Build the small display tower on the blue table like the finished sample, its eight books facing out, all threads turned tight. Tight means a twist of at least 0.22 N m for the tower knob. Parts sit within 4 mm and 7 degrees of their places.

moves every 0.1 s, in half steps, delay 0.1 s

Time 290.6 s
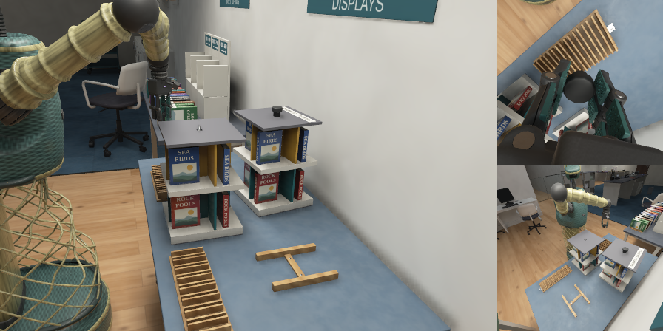C523 R415603626500600501554500584036e425502516

R558458401498462499500e475532380
R558456401498462499500e470534384
R558456401499462498500e467538389
R557458399498464499500e464538398
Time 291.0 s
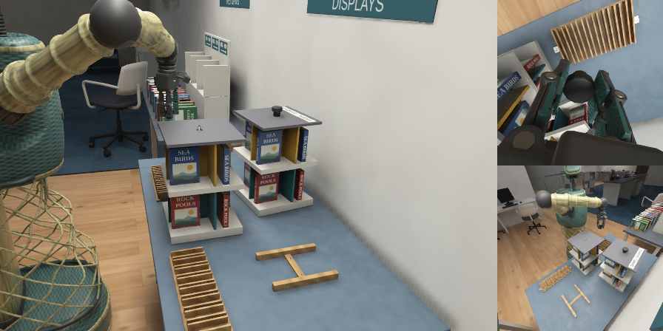C523 R427593604500600501528499596036e420510489

R557458399498464499500e462540407
R556458402498462499500e462542413
R556456402498462499500e462542421
R556456402498462499500e462542430
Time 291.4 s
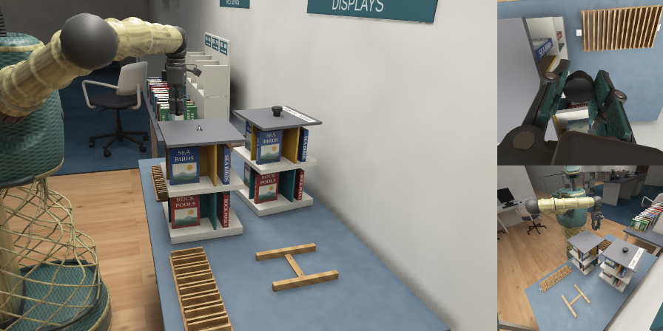C523 R439583583500600501501499600036e411519467

R558456401498462501500e464540435
R558456401498462501500e466538443
R556458402498462499500e468536451
R555464404498464499500e472536458
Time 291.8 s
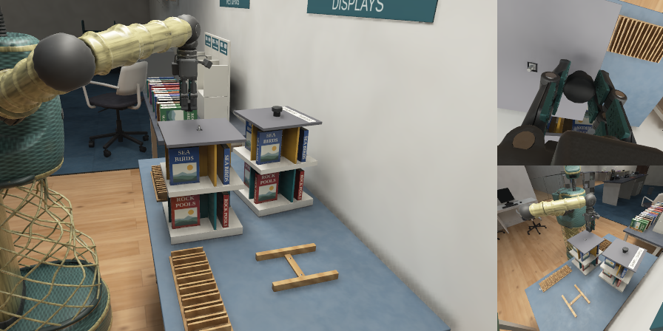C523 R451574561500600501472499596036e403528453

R546490419498470499500
R535522440498478499500
R520544468498486499500
R507546488
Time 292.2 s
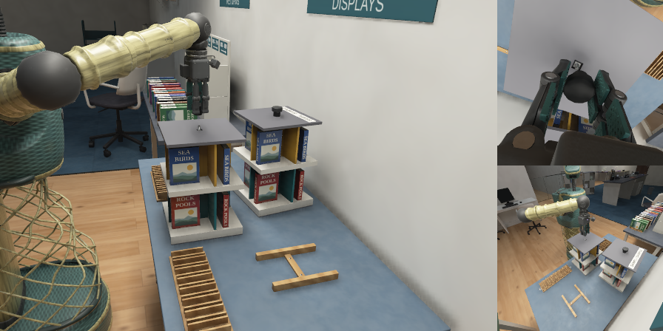C523 R460574546500600501454499589036e398536445

R502528499
R499510502
hold
hold
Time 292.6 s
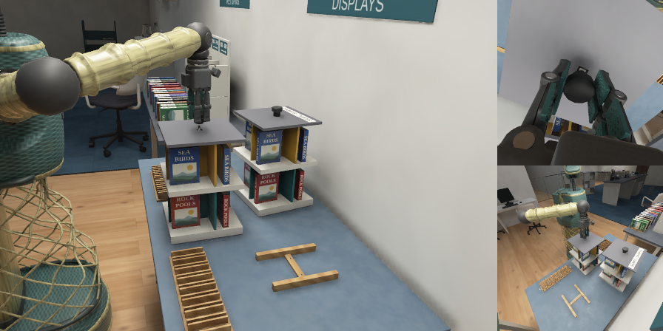C523 R461579545500600500453500588036e397538443

hold
hold
hold
R499498502
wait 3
R500500500502500501500
R502504499509500504500
R503508497512500507500
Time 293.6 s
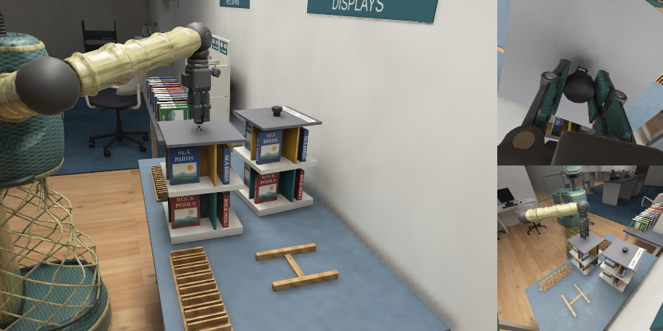C523 R461579545500600501453499588036e397538443

R503508497515500508500
R501508498512500507500
R500506500
R499504502
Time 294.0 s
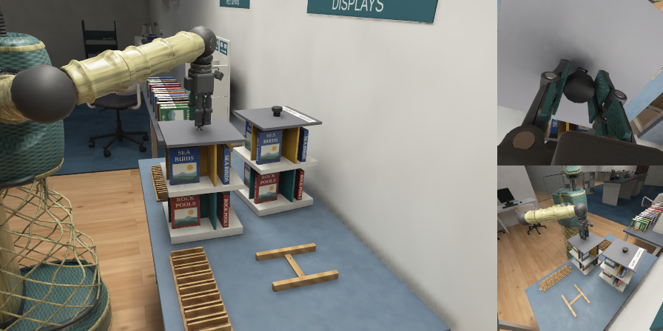C523 R461581544494599511453488587036e396542441

R496502507
R494502510495500497500
R496502509483500490500
R498502507480500489500
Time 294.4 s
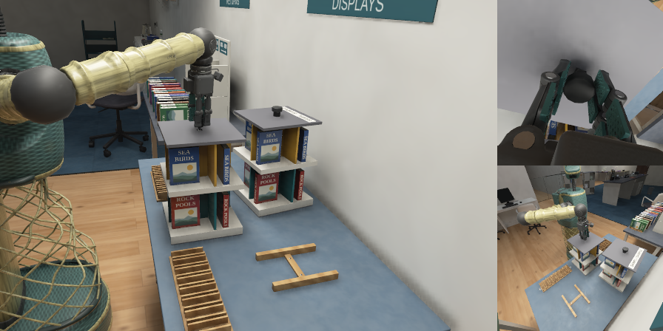C523 R461582545495599510453489588036e396542441

R497506505488500493500
R499510502
R500510500
hold
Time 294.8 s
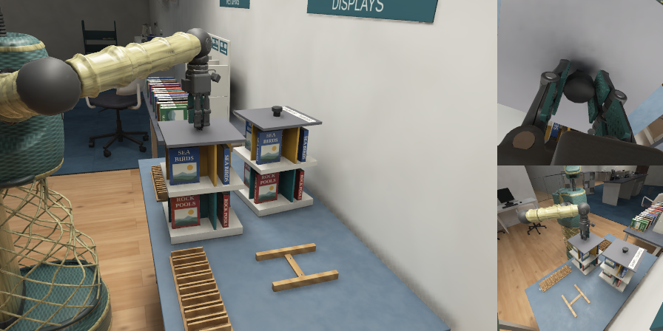C523 R460584546500600500453501588036e398539443

hold
hold
R501502502500542500500
R501502502501586502500e500500500
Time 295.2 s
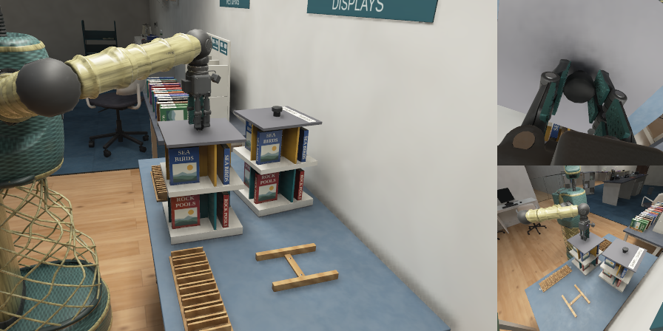C523 R461584546500600500453500588036e398539443

R501502502502602501500
R501502502502604501500
R501502502502604501500
R501502502502604501500e498498499
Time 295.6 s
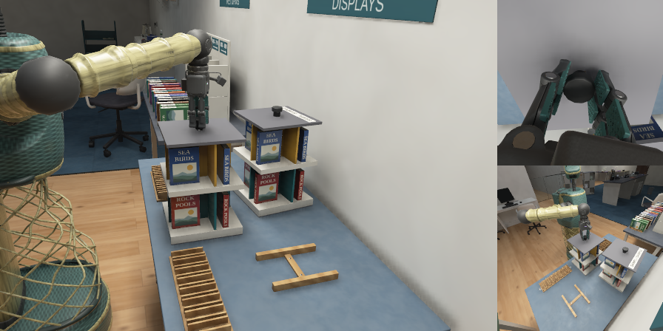C523 R461584546500600499520500598036e397538444

R501502502502604501500
R501502502502602501500
R501502502502604499500e498498499
R500502500502604499500
